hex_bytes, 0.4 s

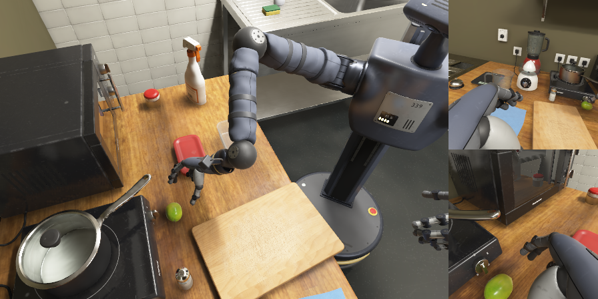R -128 690 424, -43 81 -39, -67 0 74, 79, tips 15 0 124, 24 94 125, 6 94 125, -10 40 66, -21 39 59. L 398 522 270, -68 65 33, 61 24 75, 96, tips 15 12 123, 21 -106 124, 4 -106 125, -13 -107 122, -28 -104 102. Camera 782, -1 77 64, 100 1 0

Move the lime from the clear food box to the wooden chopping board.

7F17F5A9D80080080049D80280B8007FF7EF8007FF7F88008017FF8127F8807817800800800800800800000800800800800800800800800800800800800800800800
